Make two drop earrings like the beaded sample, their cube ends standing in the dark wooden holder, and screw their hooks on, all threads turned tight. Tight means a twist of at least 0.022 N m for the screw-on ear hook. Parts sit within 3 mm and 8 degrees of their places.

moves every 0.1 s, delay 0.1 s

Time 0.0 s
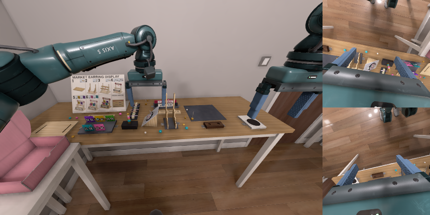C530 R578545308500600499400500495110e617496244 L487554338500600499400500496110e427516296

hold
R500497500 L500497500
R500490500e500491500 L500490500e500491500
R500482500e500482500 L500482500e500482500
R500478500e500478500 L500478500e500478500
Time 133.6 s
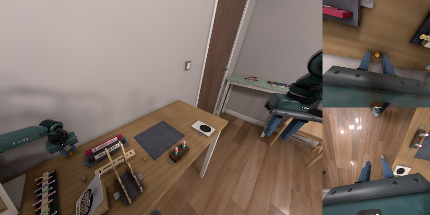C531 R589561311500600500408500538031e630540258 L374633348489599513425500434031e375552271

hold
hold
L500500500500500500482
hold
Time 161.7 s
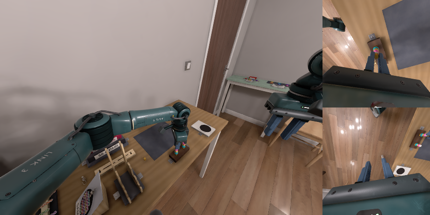C531 R589561311500600500408500538031e630540258 L520614343500600500497500600011e453551308

L500500500500552500497
L499500500500553500497
L499500500500552501497
L500500500500552501504
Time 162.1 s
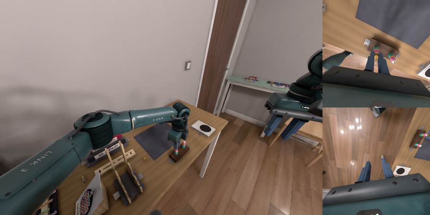C531 R589561311500600500408500538031e630540258 L520614343500600500560500580011e453551308

L500500500500553500500
L500500500500552500500
L500500500500552500500
L500500500500552500500
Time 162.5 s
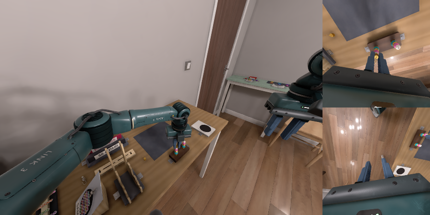C531 R589561311500600500408500538031e630540258 L520614343500600500600500503011e453550308

L500500500500552500500
L500500500500552500500
L500500500500552500500
L500500500500552500500
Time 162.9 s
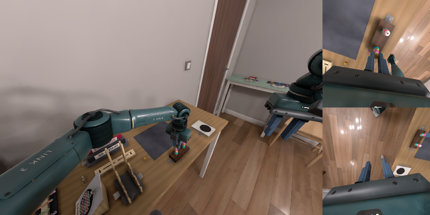C531 R589561311500600500408500538031e630540258 L520614343500600500579500439011e453550308

L500500500500546500500
L499500500500532500500
L499500500501521500500
L500500500501517501500
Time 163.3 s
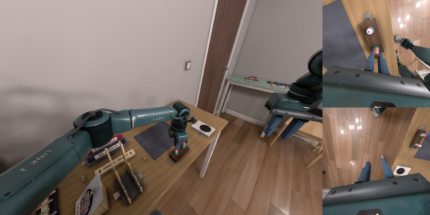C531 R589561311500600500408500538031e630540258 L520614343501600499516499401011e453550308

L500500500500517501500
L500500500500517500500
L500500500500524500500
L500500500500538500500
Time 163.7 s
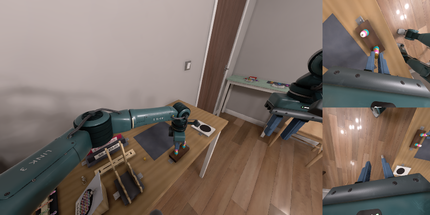C531 R589561311500600500408500538031e630540258 L520614343500600500490500401011e453549308

L500500500500548500500
L499500500500551500500
L499500500500552501500
L500500500500553501500
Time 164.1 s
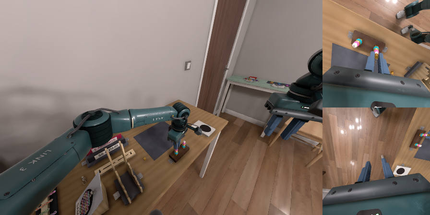C531 R589561311500600500408500538031e630540258 L520614343501600500431500428011e453549308

L500500500500552500500
L500500500500552500500
L500500500500552500500
L500500500500552501500
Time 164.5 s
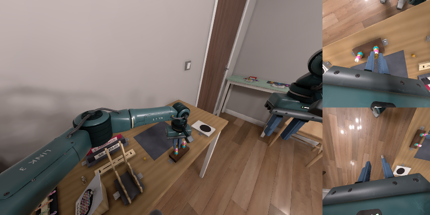C531 R589561311500600500408500538031e630540258 L520614343500600500400500498011e453549308

L500500500500553501500
L500500500500552500500
L500500500500542500500
L500500500500522500500
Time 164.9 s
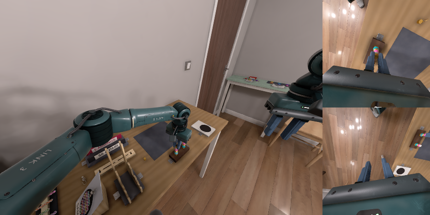C531 R589561311500600500408500538031e630540258 L520614343500600500428500570011e453549308

hold
hold
L500500500500500500517
hold
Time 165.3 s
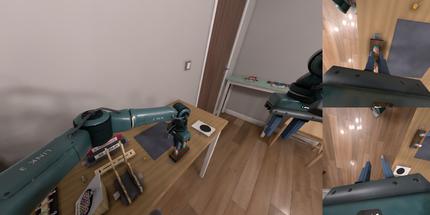C531 R589561311500600500408500538031e630540258 L520614343500600500443500582011e453549308

hold
hold
L500500500500497500500
L500500500500480500500
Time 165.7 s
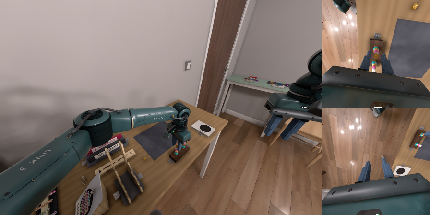C531 R589561311500600500408500538031e630540258 L520614343500600500443500582028e453549308

L500500500500460500500
L500500500500450500500
L500500500500448500500
L500500500500448500500
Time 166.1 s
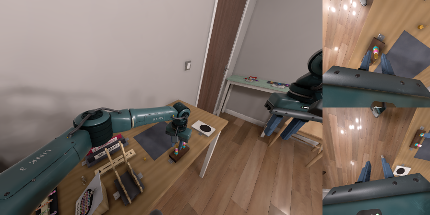C531 R589561311500600500408500538031e630540258 L520614343500600500411500545028e454549308

L500500500500448500500
L500500500500448500500
L500500500500448499500
L500500500500448499500
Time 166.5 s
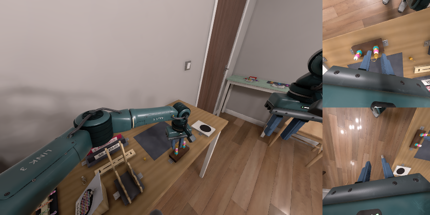C531 R589561311500600500408500538031e630540258 L520614343500600500405500468028e454549308

L500500500500448500500
L500500500500448500500
L500500500500447500500
L500500500500448500500
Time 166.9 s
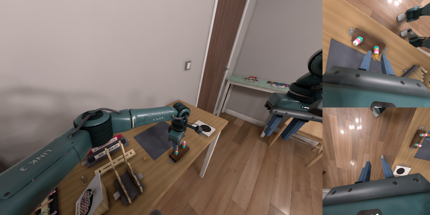C531 R589561311500600500408500538031e630540258 L520614343500600500455500410028e454549308

L500500500500448500500
L500500500500448500500
L500500500500448500500
L500500500500448500500
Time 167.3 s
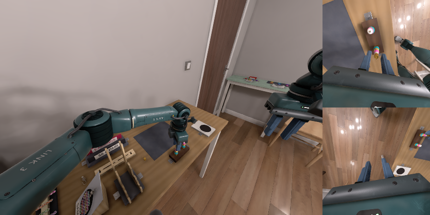C531 R589561311500600500408500538031e630540258 L520614343500600500532500405028e454549308

L500500500500448500500
L500500500500448500500
L500500500500447500500
L500501500500447500500
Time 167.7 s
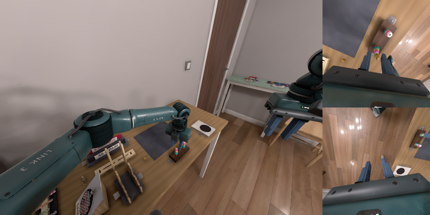C531 R589561311500600500408500538031e630540258 L520614343500600499590500456028e454549308

L500501500501448500500
L500500500501448500500
L500499500500448500500
L500499500500448500500
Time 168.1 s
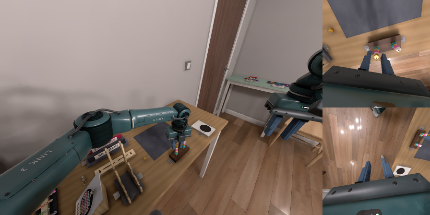C531 R589561311500600500408500538031e630540258 L520614343500600500595500533028e453550308

L500500500500448500500
L500500500500448500500
L500500500500448499500
L500500500500448499500
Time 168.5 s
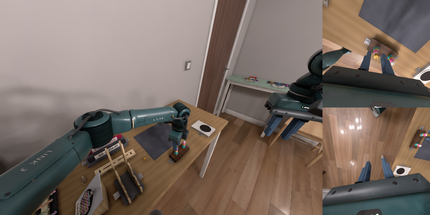C531 R589561311500600500408500538031e630540258 L520614343500600500543500590028e454550308

L500500500500450500500
L500500500500467500500
hold
L500500500500498500500
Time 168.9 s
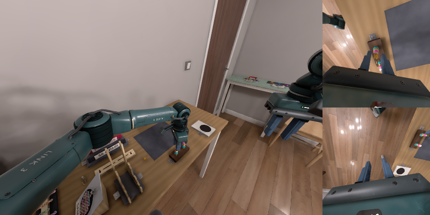C531 R589561311500600500408500538031e630540258 L520614343500600500478500598028e453550308

hold
L500500500500500500480
hold
hold
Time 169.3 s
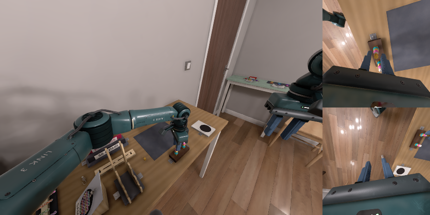C531 R589561311500600500408500538031e630540258 L520614343500600500476500597022e453550308

hold
hold
hold
L500500500500510500500
L500500500500531500500
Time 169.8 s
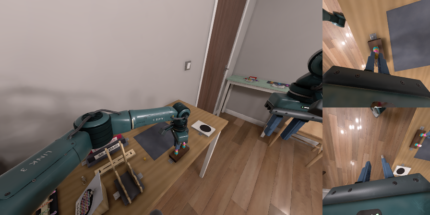C531 R589561311500600500408500538031e630540258 L520614343500600500476500597010e453550308

L500500500500546500500
L500500500500551500500
L500500500500553501500
L500500500500552501500
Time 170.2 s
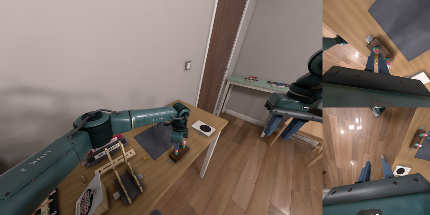C531 R589561311500600500408500538031e630540258 L520614343500600500526500597010e453550308

L500500500500552500500
L500500500500552500500
L499500500500552500500
L500500500500552501500
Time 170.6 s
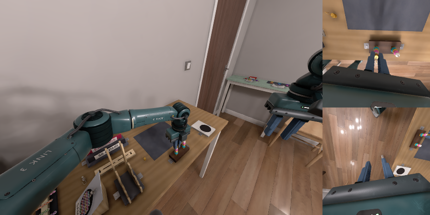C531 R589561311500600500408500538031e630540258 L520614343500600500591500541010e453550308

L500500500500553501500
L500500500500553500500
L499500500500552500500
L499500500500552500500
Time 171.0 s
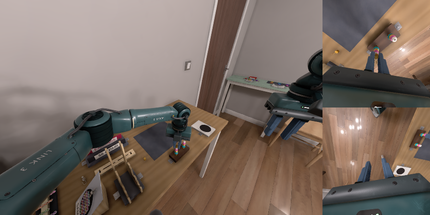C531 R589561311500600500408500538031e630540258 L520614343500600500593500464010e454549308

L500500500500553500500
L500500500500552501500
L500500500500552501500
L500500500500552500500
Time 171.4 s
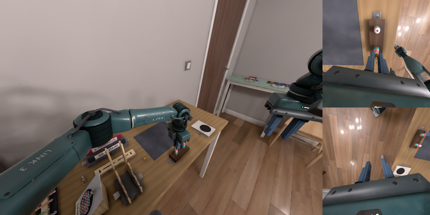C531 R589561311500600500408500538031e630540258 L520614343500600500540500408010e454549308

L500500500500553500500
L500500500500552500500
L500500500500552500500
L500500500500552500500
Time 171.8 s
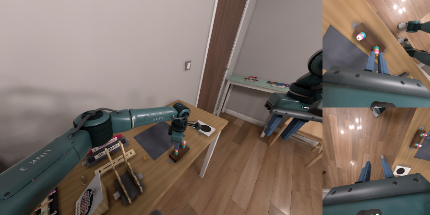C531 R589561311500600500408500538031e630540258 L520614343500600500472500404010e454549308

L500500500500553501500
L500500500500552501500
L500500500500553500500
L499500500500552500500
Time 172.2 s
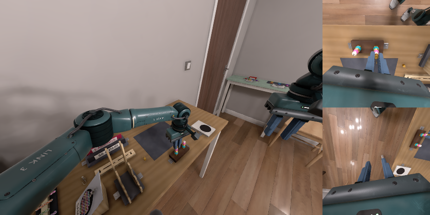C531 R589561311500600500408500538031e630540258 L520614343500600500408500461010e454549308

L499500500500552500500
L500500500500553500500
L500500500500552500500
L500500500500552500500
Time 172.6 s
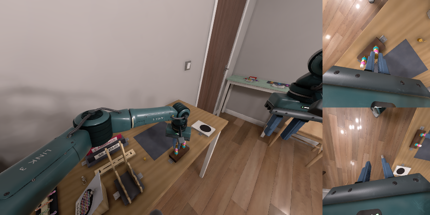C531 R589561311500600500408500538031e630540258 L520614343500600500407500538010e453549308

L500500500500542500500
L500500500500521501500
L500500500500506501500
hold
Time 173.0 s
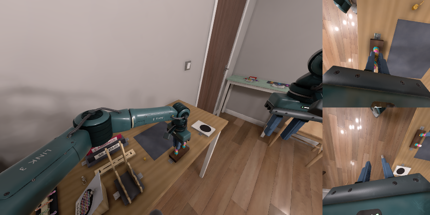C531 R589561311500600500408500538031e630540258 L520614343500600499443501582010e454549308

hold
L500500500500500500517
hold
hold
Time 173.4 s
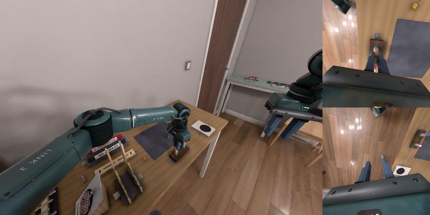C531 R589561311500600500408500538031e630540258 L520614343500600499444500583014e454549308

hold
L500500500500490500500
L500500500500470500500
L500500500501455500500
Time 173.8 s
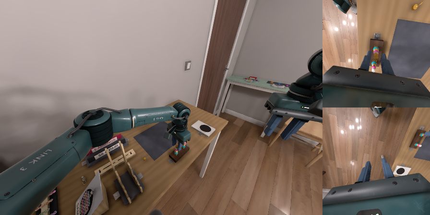C531 R589561311500600500408500538031e630540258 L520614343500600499439500579027e454549308

L500500500501449500500
L500500500500449499500
L500500500500449499500
L500500500500449500500
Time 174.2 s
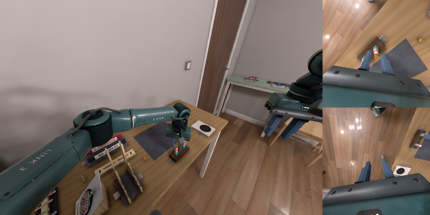C531 R589561311500600500408500538031e630540258 L520614343500600500404500529027e454549308

L500500500500449500500
L500500500500449500500
L500500500500449500500
L500500500500448499500
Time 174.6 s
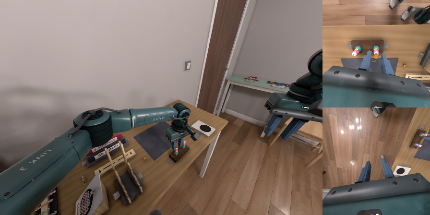C531 R589561311500600500408500538031e630540258 L520614343500600500416500446027e454549308

L500500500500449499500
L500500500500449500500
L500500500500448500500
L500500500500449500500
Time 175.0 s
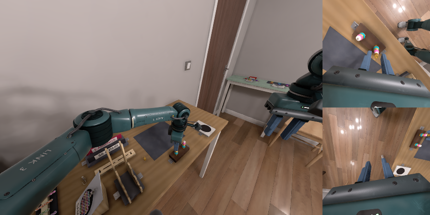C531 R589561311500600500408500538031e630540258 L520614343500600500478500402027e454549308

L500500500500449500500
L500500500500449500500
L500500500500449500500
L500500500500448500500
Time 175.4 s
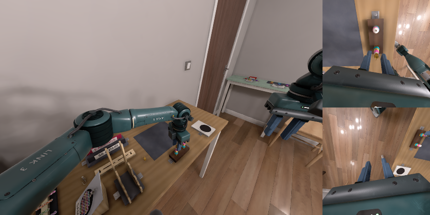C531 R589561311500600500408500538031e630540258 L520614343500600500552500415027e454549308

L500500500500449500500
L500500500500459500500
L500500500500479500500
hold
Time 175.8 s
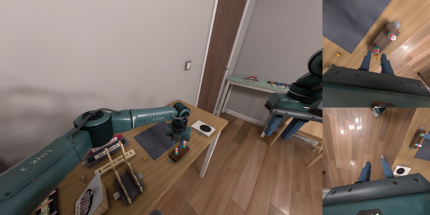C531 R589561311500600500408500538031e630540258 L520614343500600499595500470027e454549308

hold
L500500500500500500481
hold
hold
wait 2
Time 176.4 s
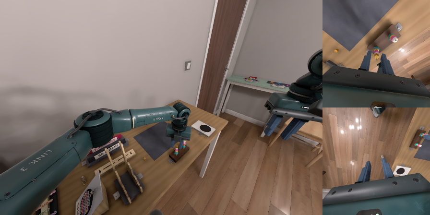C531 R589561311500600500408500538031e630540258 L520614343500600499597500476027e454549308

hold
hold
hold
L500500500500502500497
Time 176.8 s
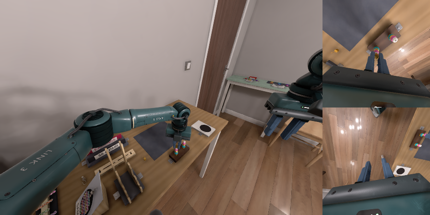C531 R589561311500600500408500538031e630540258 L520614343500600499597500476011e454549308

L500500500500518500500
L500500500500537500500
L500500500500546500500
L500500500500546500500
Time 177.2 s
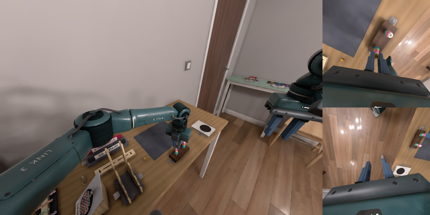C531 R589561311500600500408500538031e630540258 L520614343500600500582500442010e454549308

L500500499500547500500
L500500499500547500500
L500500500500547500500
L500500500500547500500
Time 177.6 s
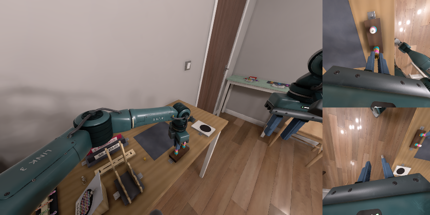C531 R589561311500600500408500538031e630540258 L520614343500600500525500403010e454549308

L499500500500547500500
L499500500500547500500
L500500500500547501500
L500500500500546501500
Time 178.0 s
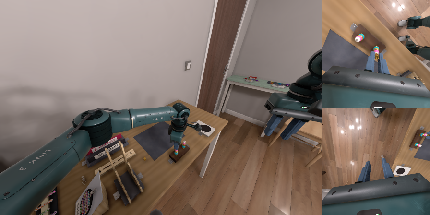C531 R589561311500600500408500538031e630540258 L520614343500600500456500410010e453549308

L500500500500539500500
L500500500500530500500
L500500500500526500500
L500500500500525501500
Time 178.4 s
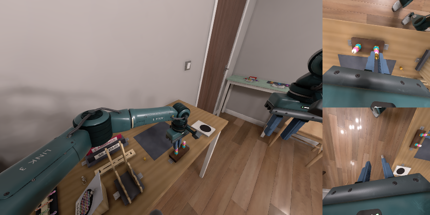C531 R589561311500600500408500538031e630540258 L520614343500600500415501447010e453549308

L500500500500525501500
L499500500500524500500
L499500500500519500500
L500500500500512500500
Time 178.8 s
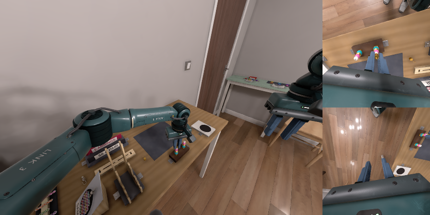C531 R589561311500600500408500538031e630540258 L520614343501600500402501480010e453549308

L500500500500509501500
L500500500500508501500
L500500500500508500500
L499500500500509500500
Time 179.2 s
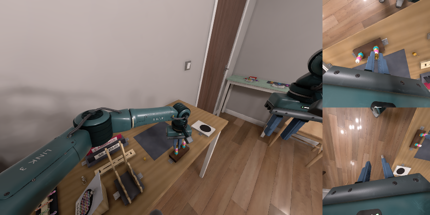C531 R589561311500600500408500538031e630540258 L520614343500600500400500494010e454549308

L499500500500509500500
L500500500500508500500
L500500500500508501500
L500500500500508501500
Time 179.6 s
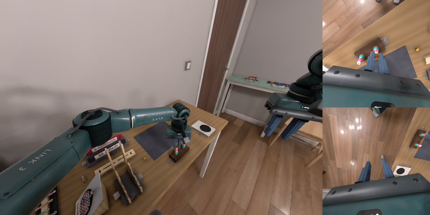C531 R589561311500600500408500538031e630540258 L520614343501600500400501507010e453549308

L500500500500509500500
L500500500500509500500
L500500500500508500500
L500500500500508500500
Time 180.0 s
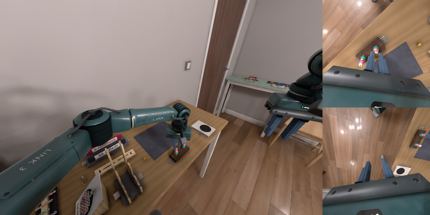C531 R589561311500600500408500538031e630540258 L520614343500600500402500519010e453549308

L500500500500509500500
L500500500500509500500
L500500500500499500500
hold
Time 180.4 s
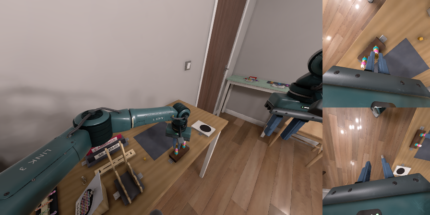C531 R589561311500600500408500538031e630540258 L520614343500600500405500531010e453549308

hold
hold
hold
L500500500500509500500
L500500500500517500500
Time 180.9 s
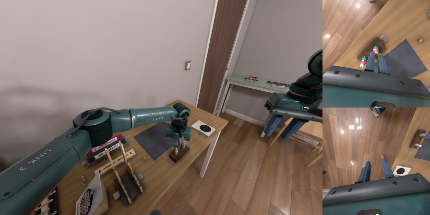C531 R589561311500600500408500538031e630540258 L520614343500600500404500529010e453549308

L500500500500513500500
hold
hold
L500500500500500500515
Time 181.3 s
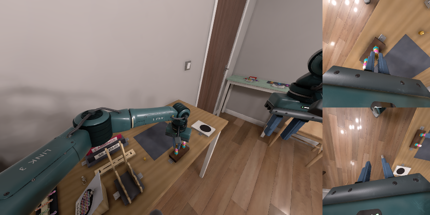C531 R589561311500600500408500538031e630540258 L520614343500600500410500543010e453549308

hold
hold
hold
L500499500
